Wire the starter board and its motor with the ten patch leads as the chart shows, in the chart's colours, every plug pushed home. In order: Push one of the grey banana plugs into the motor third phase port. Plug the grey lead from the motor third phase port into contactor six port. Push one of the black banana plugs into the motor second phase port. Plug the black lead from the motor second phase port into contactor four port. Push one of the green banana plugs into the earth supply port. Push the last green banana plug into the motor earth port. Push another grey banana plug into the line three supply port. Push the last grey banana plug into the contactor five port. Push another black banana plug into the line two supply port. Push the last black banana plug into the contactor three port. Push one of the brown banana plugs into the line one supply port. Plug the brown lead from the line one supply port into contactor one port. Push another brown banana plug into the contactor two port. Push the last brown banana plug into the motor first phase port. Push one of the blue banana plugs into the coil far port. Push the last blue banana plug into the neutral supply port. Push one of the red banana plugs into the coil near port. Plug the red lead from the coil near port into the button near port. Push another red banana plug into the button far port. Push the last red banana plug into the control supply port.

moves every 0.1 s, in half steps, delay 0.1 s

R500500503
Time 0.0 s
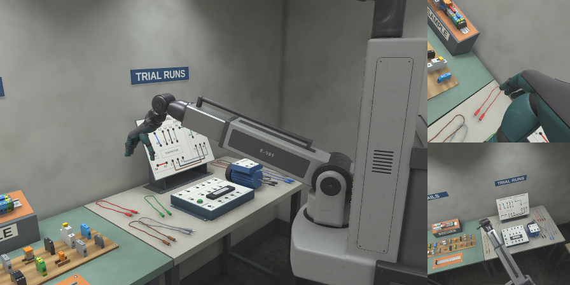C515 R430597558500600501410499543093t515490622i521603619m504605623r487605619l472601598e478555540

Rm500499500
Ri498500500m500485501r500493502l500498501
Ri496500500m500461494r500464501l501481507
Ri495500500m501442477r501442485l504457503
Rm502448466r503439464l509440482
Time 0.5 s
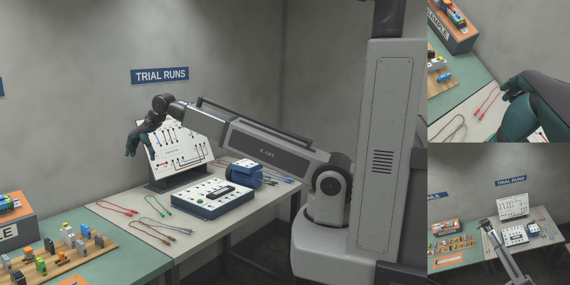C515 R430597558500600501410499543086t515490622i518603619m504578622r487584623l472591603e478555540

Rm502470470r504461461l509451468
Ri499500500r503483472l507474470
Rm501497493l503492483
Rr500499495
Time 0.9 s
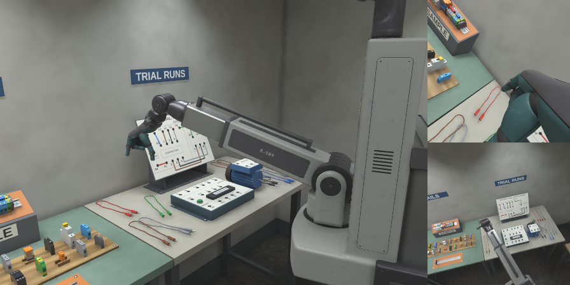C515 R430597558500600501410499543065t515490622i516603619m506537589r491533584l480534578e478555540

R498494501
R498480501r500500498l501500499e499480498
R501466502e500466500
R501458502e500458500
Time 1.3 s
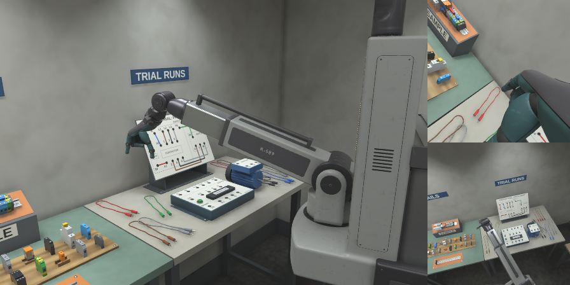C515 R429594558500600501410499543065t515490622i516603619m506536587r491532579l482532571e478553540

R500462503e500460500
R498474501
hold
hold
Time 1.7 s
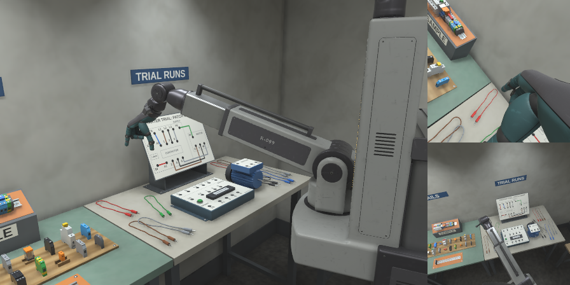C515 R430587558500600501410499543065t515490622i516603619m506536587r491532579l482532571e478545540

hold
R500500503
hold
R504492505t500503500i500498501
R516468510498502501500t500506500i500495502
R535452521494510502500t500509500i500492502
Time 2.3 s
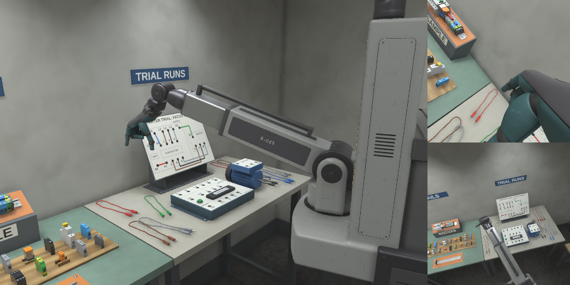C515 R430586558500600501410499543064t515491622i516603619m506536587r491532579l482532571e478545540

R560452533487526503500t500511500i499490503
R582460544478542505500t500510498i499490499
R593468551473554509500t500511490i500492495
R597474553471560508500t500511487i500492490
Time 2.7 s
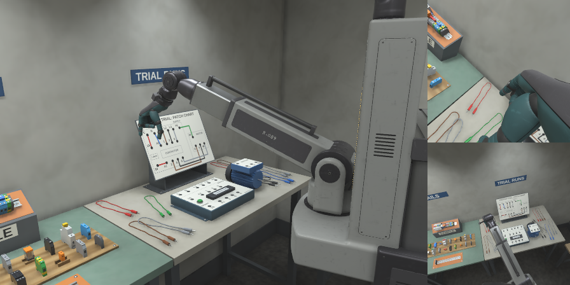C515 R442577564496600492419502558046t515503622i515592621m506536587r491532579l482532571e489537544

R597478553469562507500t501509488i501491487
R598480552469562507500t501509492i501490489
R598482552471562508500t501509494i501490493
R598482552471564508500t501510496i501490497
